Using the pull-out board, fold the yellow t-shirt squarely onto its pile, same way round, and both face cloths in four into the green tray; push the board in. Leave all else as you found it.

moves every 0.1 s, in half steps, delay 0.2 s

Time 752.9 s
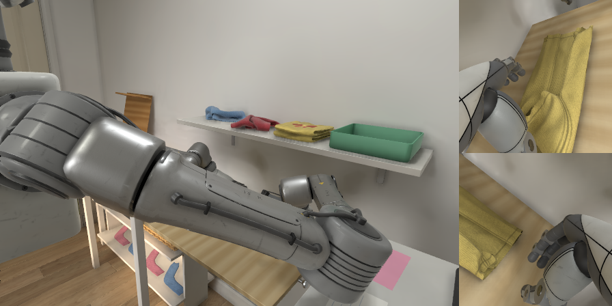C516 R557624438495600506557498582034t515526634i525576635m506576635r489576631e540558328 L500626491500600501400500502104t506539615i525358612m507357612r488357608e388557495

R501506490501496502500 L507508473500534500500
R501506490502496501500 L507508473500532500500
R501504490504496501500 L506508470500532500500
R501504490504496501500 L508506471500532500500
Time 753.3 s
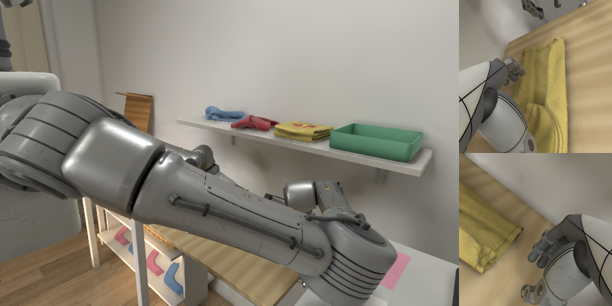C516 R557625436493600507554498584034t515526634i525576635m506576635r489576631e540558325 L502628486500600500404500527104t506539615i525358612m507357612r488357608e393553495

R501504490501496502500 L507506475500534500500
R501504490501494502500 L507508473499534502500
R501504490 L507508473500534500500
R503504490504496501500 L507508473500530500500
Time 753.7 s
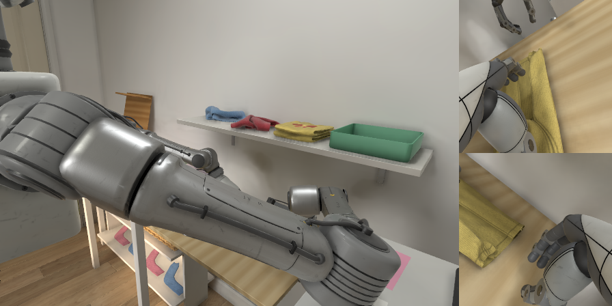C516 R558626434492599509552497585034t515526634i525576635m506576635r489576631e540559323 L504630480500600500413500549104t506539615i525358612m507357612r488357608e399552493

L502504484500518500500
L500498494500508500500
hold
hold
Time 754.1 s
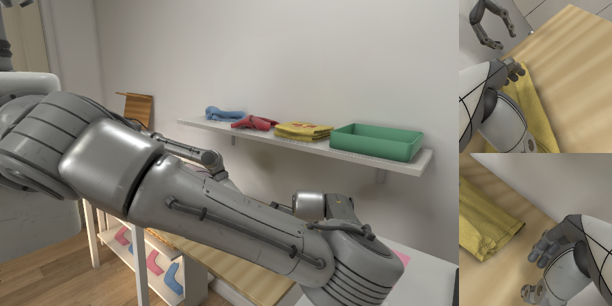C516 R559627432491599510549496587034t515526634i525576635m506576635r489576631e540559321 L506632475500600500424500565104t506539615i525358612m507357612r488357608e405554491

R496498499
hold
R496498499
R494498498
hold
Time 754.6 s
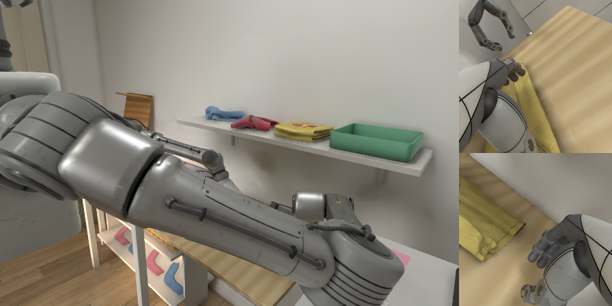C516 R558627432491599510549496587034t515526634i525576635m506576635r489576631e540559320 L506632475500600500425500566104t506539615i525358612m507357612r488357608e405554490

hold
hold
B503499500
B513495500
B525491500
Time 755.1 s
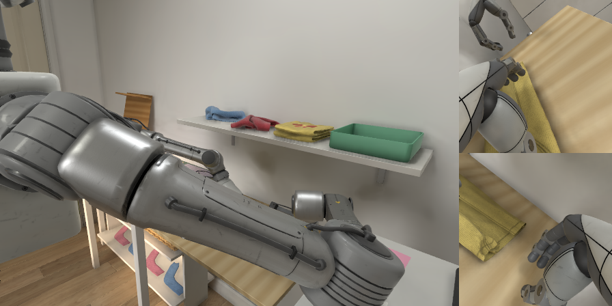C516 R558627432491599510549496587034t515526634i525576635m506576635r489576631e540559320 L506632475500600500425500566104t506539615i525358612m507357612r488357608e405554490

R503502503 B534488500
B536487500
B531488500
R493492496500500500500 L493494496 B520492500
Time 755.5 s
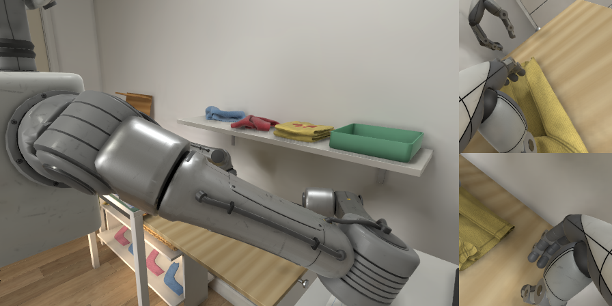C516 R568628437491599510549496587034t515526634i525576635m506576635r489576631e548560325 L516632480500600500425500566104t506539615i525358612m507357612r488357608e414554494

hold
hold
R494494498
hold
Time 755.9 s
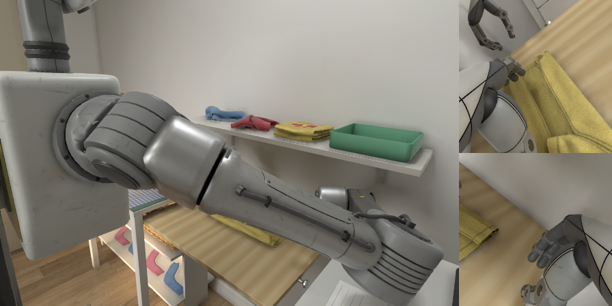C516 R575627440490599510549496587034t515526634i525576635m506576635r489576631e557559328 L523632483500600500425500566104t506539615i525358612m507357612r488357608e422554499

hold
hold
hold
hold
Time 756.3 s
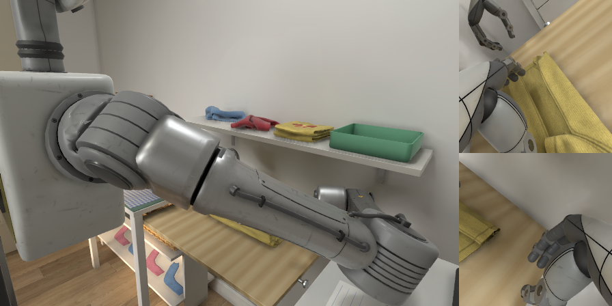C516 R575628440490599510549496587034t515526634i525576635m506576635r489576631e556559329 L522632483500600500425500566104t506539615i525358612m507357612r488357608e422554498

hold
hold
L498516499501500502500
L498534499
